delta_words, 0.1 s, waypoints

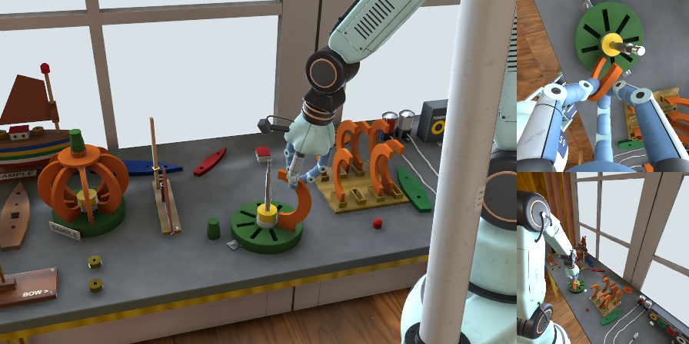R 92 584 860, -17 98 8, 43 0 90, 3, tips 0 -13 145, 4 6 145, -6 5 144. Base. Camera 737, 2 55 83, 100 -3 0

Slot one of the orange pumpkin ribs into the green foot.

R left 3 down 5 away 2 tipaway 0 open 34t500530479i468478465m532480469 B500500500
